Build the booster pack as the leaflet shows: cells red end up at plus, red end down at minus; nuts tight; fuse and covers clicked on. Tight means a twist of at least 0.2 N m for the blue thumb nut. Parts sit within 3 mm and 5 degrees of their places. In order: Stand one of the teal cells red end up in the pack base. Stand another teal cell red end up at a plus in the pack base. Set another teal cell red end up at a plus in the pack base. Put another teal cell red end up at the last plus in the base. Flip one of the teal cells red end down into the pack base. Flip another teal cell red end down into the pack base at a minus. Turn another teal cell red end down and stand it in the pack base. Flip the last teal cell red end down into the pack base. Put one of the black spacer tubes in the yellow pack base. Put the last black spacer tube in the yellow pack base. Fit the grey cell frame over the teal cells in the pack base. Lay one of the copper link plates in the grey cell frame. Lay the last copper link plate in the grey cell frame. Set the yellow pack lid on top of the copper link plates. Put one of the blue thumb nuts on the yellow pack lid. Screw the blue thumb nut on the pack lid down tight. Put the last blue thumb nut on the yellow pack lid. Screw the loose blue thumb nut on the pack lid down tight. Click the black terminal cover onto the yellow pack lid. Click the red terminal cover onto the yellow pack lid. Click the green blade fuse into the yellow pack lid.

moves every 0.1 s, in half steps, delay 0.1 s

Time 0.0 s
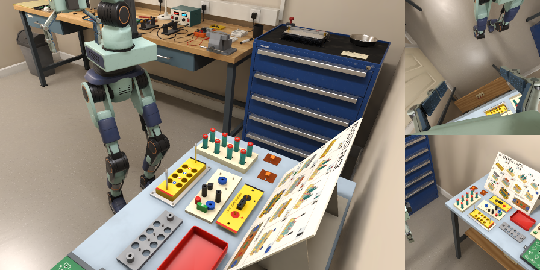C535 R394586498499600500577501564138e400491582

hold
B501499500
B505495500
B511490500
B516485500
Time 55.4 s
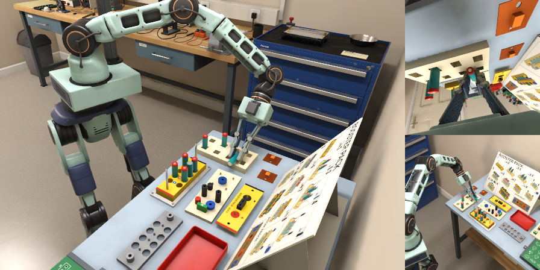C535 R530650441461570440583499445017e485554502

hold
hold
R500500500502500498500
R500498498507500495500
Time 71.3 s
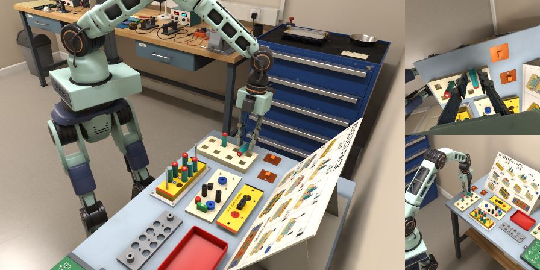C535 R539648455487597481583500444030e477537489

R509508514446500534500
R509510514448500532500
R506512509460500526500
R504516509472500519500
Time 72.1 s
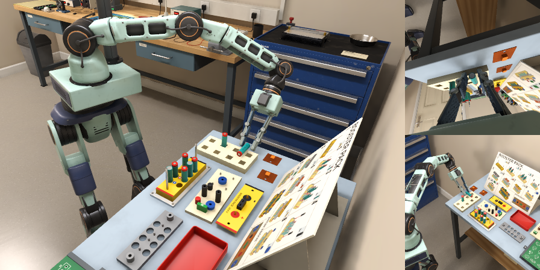C535 R542653459461570440583499445030e489570508

hold
R500502500500500500479
hold
hold
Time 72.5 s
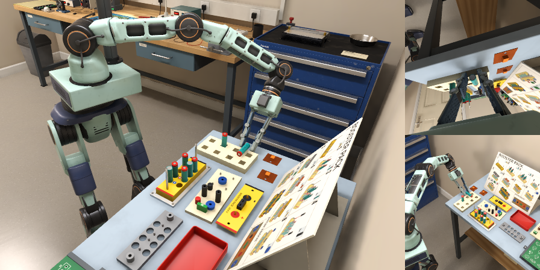C535 R542653459461570440583499445018e489570508

hold
hold
hold
hold
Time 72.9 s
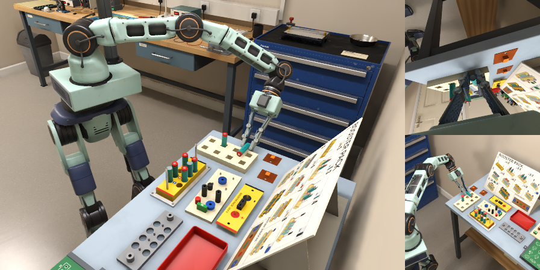C535 R542653459461570440583499445017e489570508

hold
R500484500
R498466498502500498500
R487446491509500494500
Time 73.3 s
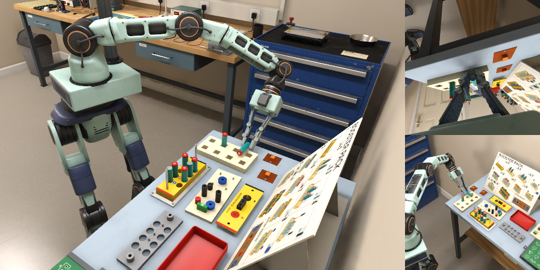C535 R542649459462571441583499445017e488566508

R473432482517500489500
R459426473528500483500
R446428466537500477500e423338435
R436436462542500474500e406352421
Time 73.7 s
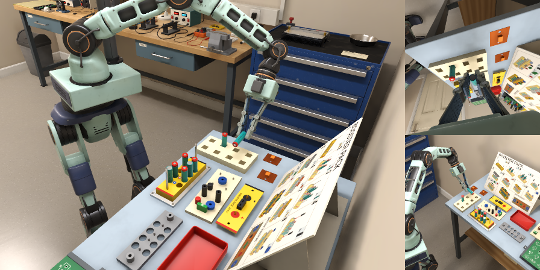C535 R533635453472585455584499445017e477534500

R431442459544500472500
R430448455547500471500
R428454455549500471500
R426462452551500472500
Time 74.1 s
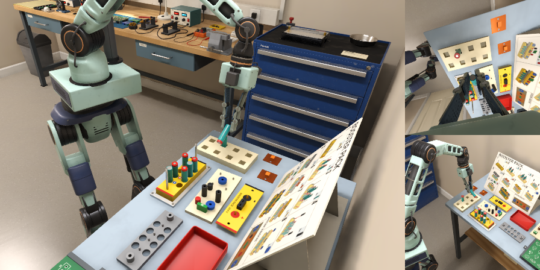C535 R518624444493599487584498446017e452511483

R425468450551500472500
R425476450551500470500
R423484449554498468500
R423496449554498468500
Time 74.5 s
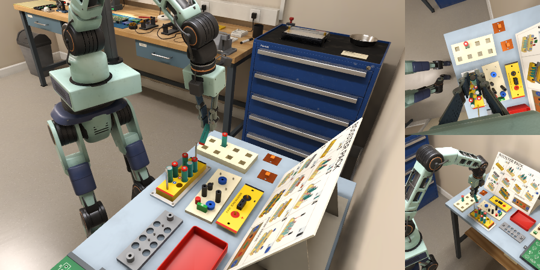C535 R500618433517596524584499446017e431506465

R427510450551500470500
R436528454547500471500
R446544462540498475500
R466562479526498485500
